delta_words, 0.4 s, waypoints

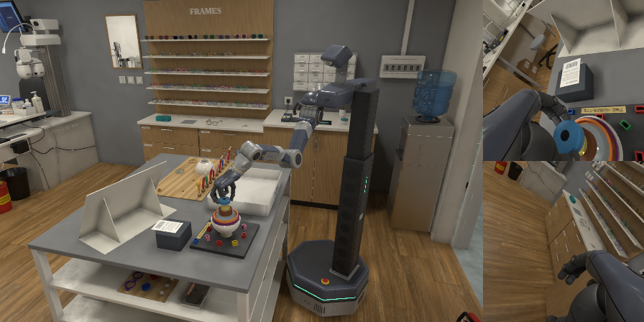R 398 557 2221, -10 99 11, -69 -15 71, 54, tips 15 12 125, 24 81 125, 6 81 126, -10 41 66, -21 39 60. L -83 656 1192, 0 100 0, 97 0 24, 43, tips 15 -17 124, 24 -74 125, 6 -75 125, -10 -43 56, -22 -42 51. Base. Camera 1688, -1 38 93, 100 2 0

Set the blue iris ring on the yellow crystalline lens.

R right 0 tipaway 0 open 1t500500500i500500500m500501500l500500500 L right 5 down 9 near 13 ccw 1 close 14t501484497i499507499m500508498r500500500l500500500 B500500500
